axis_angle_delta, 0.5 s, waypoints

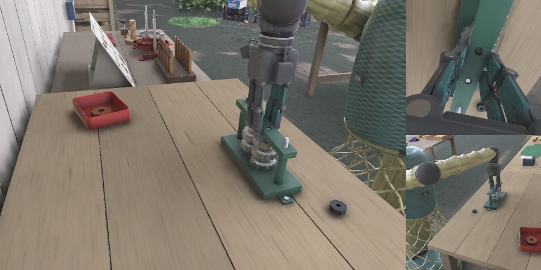R 575 326 123, 0 1 -100, -96 -27 -1, 30. Base. Camera 742 909 418, -6 -86 -50, -100 4 4

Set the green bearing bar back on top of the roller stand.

position: 0.0 -0.2 -0.7; rotation: 0.88 0.43 -0.20 2.6; gripper: 0.0
base: 0.1 0.0 0.0
